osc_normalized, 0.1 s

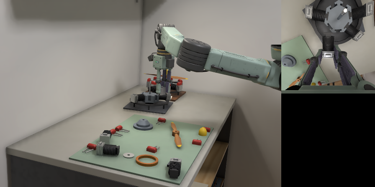R 715 -95 111, 0 1 -100, -37 -93 0, 31. Base. Camera 260 1296 442, 36 -90 -24, -92 -38 5

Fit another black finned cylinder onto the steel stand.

[-0.007, -0.057, -0.008, -0.001, -0.005, 0.023, 0.68, 0.000, 0.000, 0.000]
